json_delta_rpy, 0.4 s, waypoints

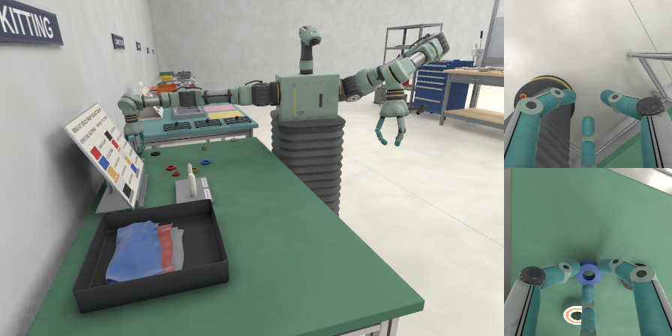R 22 -848 30, 0 0 -100, 3 100 0, 29, tips 0 -20 146, 20 11 146, -21 12 146. L 468 220 140, 17 0 -99, 99 0 17, 38, tips 0 27 146, 23 -13 146, -23 -13 146. Base. Camera 1505 -348 481, -93 4 -37, 6 100 -5

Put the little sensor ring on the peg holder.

{"right": {"position": {"x": 20.4, "y": 62.4, "z": 55.9}, "rotation": {"roll": -0.2, "pitch": 0.4, "yaw": 4.9}, "grip": 0.10, "thumb": {"thumb_x": 0.0, "thumb_y": 8.1, "thumb_z": -3.4}, "index": {"index_x": -9.9, "index_y": -5.8, "index_z": -4.3}, "middle": {"middle_x": 9.4, "middle_y": -5.5, "middle_z": -4.0}}, "left": {"position": {"x": -0.1, "y": 0.1, "z": 0.1}, "grip": 0.27, "thumb": {"thumb_x": 0.0, "thumb_y": 0.5, "thumb_z": -0.2}, "index": {"index_x": -0.1, "index_y": 0.1, "index_z": 0.1}, "middle": {"middle_x": -0.1, "middle_y": 0.0, "middle_z": -0.1}}, "base": {"forward": 0.0, "left": 0.1, "turn_left": 0.0}}
